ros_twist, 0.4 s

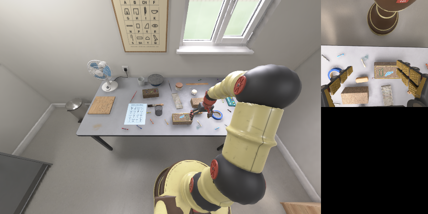R 491 -156 238, 0 0 -100, -2 100 0, 132. Base. Head -3 53. Camera 49 188 992, 60 -3 -80, -5 -100 0

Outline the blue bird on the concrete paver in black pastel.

twist: {linear: {x: 0.112, y: -0.240, z: -0.137}, angular: {x: 0.01, y: 0.00, z: 0.44}}
gripper: {position: 0.081}
cmd_vel: {linear: {x: 0.000, y: 0.000}, angular: {z: 0.000}}
head: {pan: 0.00, tilt: 0.00}
